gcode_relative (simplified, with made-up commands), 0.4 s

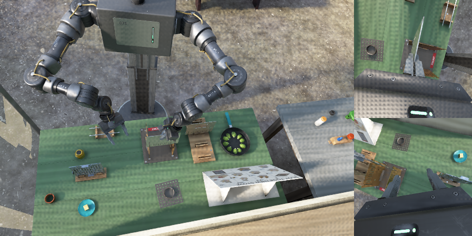R 573 -56 318, 43 38 -82, 66 -75 0, 70. L 538 158 276, 8 -41 -91, -98 -19 0, 2. Base. Camera 1062 110 1460, -48 9 -87, -1 99 11

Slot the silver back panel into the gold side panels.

T2 G91 G1 X0.2 Y-1.6 Z-21.5 A0.0 B0.0 C0.0 S0.3
